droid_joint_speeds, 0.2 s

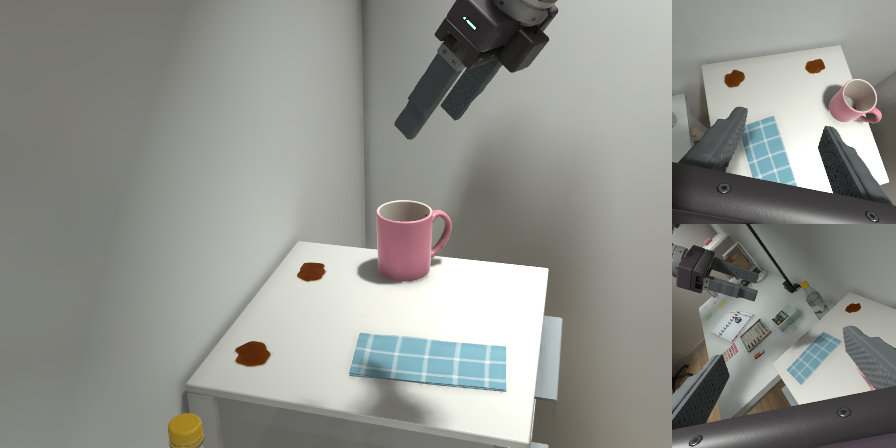R joints 33 47 103 62 80 52, 441 -168 1237, 21 90 -38, 86 -36 -36, 110. L joints 6 24 131 108 18 45, 481 153 1186, 52 -24 -82, -42 -91 0, 70. Torso joints 898. Camera 349 897 1410, 28 -86 -42, -96 -29 -3

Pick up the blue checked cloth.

[0.00, 0.00, -0.01, 0.00, 0.00, 0.00, 0.00, -0.05, 0.00, -0.02, -0.06, -0.03, 0.07, 0.39, 0.000]
